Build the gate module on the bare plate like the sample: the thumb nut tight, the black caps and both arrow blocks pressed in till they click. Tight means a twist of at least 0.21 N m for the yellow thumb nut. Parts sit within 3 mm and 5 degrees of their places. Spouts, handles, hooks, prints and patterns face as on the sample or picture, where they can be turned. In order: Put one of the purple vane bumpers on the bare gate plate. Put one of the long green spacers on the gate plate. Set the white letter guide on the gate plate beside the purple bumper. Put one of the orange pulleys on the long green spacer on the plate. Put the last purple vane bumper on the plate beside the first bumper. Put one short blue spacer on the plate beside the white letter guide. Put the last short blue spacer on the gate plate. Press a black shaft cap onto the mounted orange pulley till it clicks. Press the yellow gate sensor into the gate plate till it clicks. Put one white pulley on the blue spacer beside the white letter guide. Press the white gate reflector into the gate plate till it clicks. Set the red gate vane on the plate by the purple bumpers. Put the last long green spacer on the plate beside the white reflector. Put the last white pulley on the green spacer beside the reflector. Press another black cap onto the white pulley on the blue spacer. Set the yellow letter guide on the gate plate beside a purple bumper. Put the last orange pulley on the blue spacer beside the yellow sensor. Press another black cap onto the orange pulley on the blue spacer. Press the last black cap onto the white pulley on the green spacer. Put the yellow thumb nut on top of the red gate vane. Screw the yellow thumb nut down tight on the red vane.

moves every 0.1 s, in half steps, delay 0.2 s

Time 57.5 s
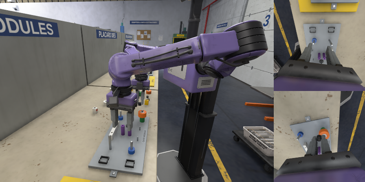C520 R507583422497599486599501484016e490513512 L488576357500600500406500534048e569500346

R502510494
hold
R500500500500498500500
hold
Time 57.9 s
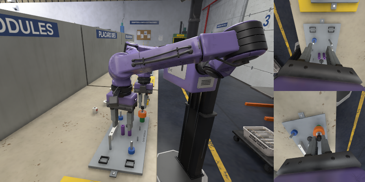C520 R509586418497599485599500483016e491515506 L488576357500600500406500534048e569500346

hold
hold
R498506502
R498510502
R500516502
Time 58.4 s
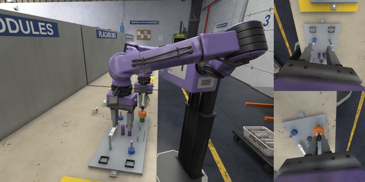C520 R509586417497599485599500484016e491515506 L488576357500600500406500534048e569500346

R500518500
R502520500
R500520500
R500520500
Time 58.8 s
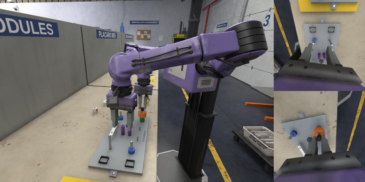C520 R509588418497599485599500484016e491516506 L488576357500600500406500534048e569500346

R500520500
R500522500
R500526500
L496504498500500500500
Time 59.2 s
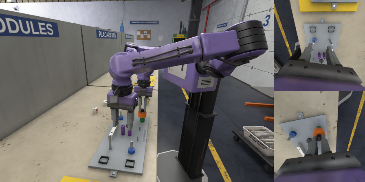C520 R509590418497599484599501484016e491517505 L488575358500600500406500534048e569500346

hold
R498524500502500498500 L498502498
hold
hold
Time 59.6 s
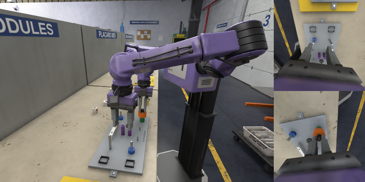C520 R509590418497599484599501484016e491517505 L488576358500600500406500534048e568501346

R500514500e498516500
R500506500e498510502
R500502500e500502500
R500498502e500498502
